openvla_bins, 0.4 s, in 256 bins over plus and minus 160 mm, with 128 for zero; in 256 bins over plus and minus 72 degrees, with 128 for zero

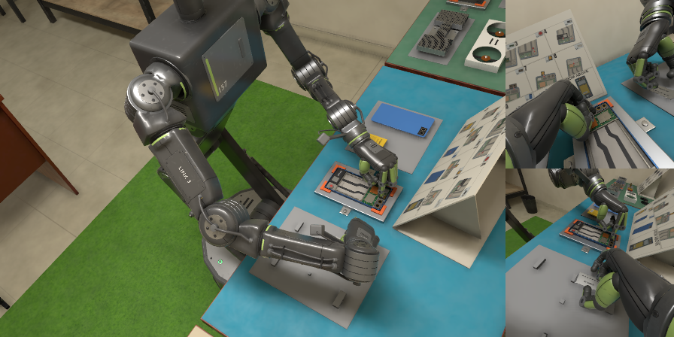R 218 181 1089, -17 42 89, 53 -72 45, 19, tips 17 23 107, 17 71 108, 7 44 74, -10 40 66, -21 39 60. L 328 62 1145, 21 92 34, -62 -15 77, 0, tips 21 -44 80, 17 -49 125, 6 -44 74, -10 -40 66, -22 -39 59. Base. Camera 1010, -18 -61 -77

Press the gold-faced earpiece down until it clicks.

129 129 128 128 128 128 51 128 128 128 128 128 128 128 128 128 128 128 128 128 128 128 135 105 119 128 128 128 0 128 128 128 128 129 127 128 128 128 128 128 128 128 128 128 128 128 128
